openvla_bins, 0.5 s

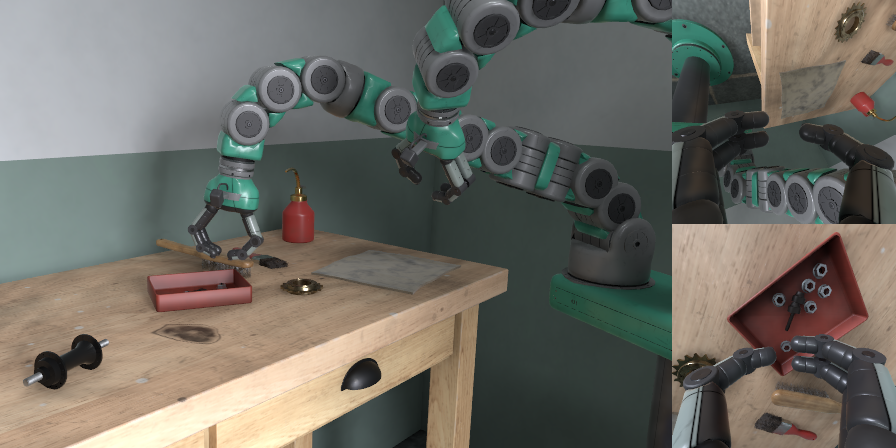R -198 59 1155, -18 96 19, -97 -21 13, 14, tips 0 -16 129, 12 15 130, -12 15 130. L 147 -56 1055, 1 68 73, -77 -46 45, 29, tips 0 24 129, 12 -22 131, -12 -23 131. Camera 357, 2 -98 -20

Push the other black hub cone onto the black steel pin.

137 131 132 134 60 111 28 128 128 128 128 128 128 128 128 128 128 128 128 128 128 128 60 128 128 128 128 128 128 128 128 128
